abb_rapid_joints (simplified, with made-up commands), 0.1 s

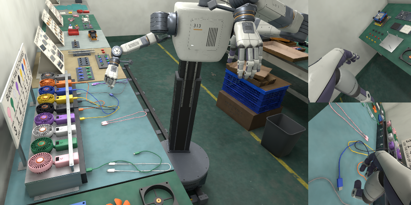R joints -66 -9 64 114 96 -52 -96, -8 -507 69, 6 -31 -95, 99 11 3, 13, tips 17 27 106, 18 66 108, 6 43 74, -10 40 66, -21 39 60. L joints 104 12 -74 81 66 -96 64, 607 -16 497, 0 0 -100, -100 0 0, 96, tips 15 12 123, 21 -106 124, 4 -106 125, -13 -107 122, -28 -104 102. Torso joints 792. Base. Camera 1285 -321 791, -84 6 -54, 4 100 5
T_ROB_R: MoveAbsJ [-66.2,-9.5,64.2,114.1,95.5,-52.4,-96.5], v10, fine, tool0;
T_ROB_R: g_MoveTo 12.6;
T_ROB_R: Set_thumb [17.5,27.3,106.4];
T_ROB_R: Set_index [17.8,66.4,107.8];
T_ROB_R: Set_middle [6.0,43.4,74.4];
T_ROB_R: Set_ring [-9.8,40.2,65.7];
T_ROB_R: Set_little [-21.4,39.4,59.6];
T_ROB_L: MoveAbsJ [103.6,12.3,-73.8,81.2,65.6,-96.5,64.3], v10, fine, tool0;
T_ROB_L: g_MoveTo 96.0;
T_ROB_L: Set_thumb [15.1,12.0,123.1];
T_ROB_L: Set_index [21.1,-105.7,124.2];
T_ROB_L: Set_middle [4.0,-106.2,125.3];
T_ROB_L: Set_ring [-12.5,-106.9,121.6];
T_ROB_L: Set_little [-28.1,-104.4,102.2];
Set_torso [792.3];
Set_base [0.0,0.0,0.0];

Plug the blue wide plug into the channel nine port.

T_ROB_R: MoveAbsJ [-66.1,-10.3,62.5,114.0,92.9,-47.8,-87.1], v80, fine, tool0;
T_ROB_R: g_MoveTo 12.7;
T_ROB_R: Set_thumb [17.6,27.0,106.4];
T_ROB_R: Set_index [17.8,66.4,107.7];
T_ROB_R: Set_middle [5.9,43.4,73.9];
T_ROB_R: Set_ring [-9.8,40.0,65.3];
T_ROB_R: Set_little [-21.1,38.9,59.4];
T_ROB_L: MoveAbsJ [103.5,12.3,-73.9,81.3,65.6,-96.5,64.3], v10, fine, tool0;
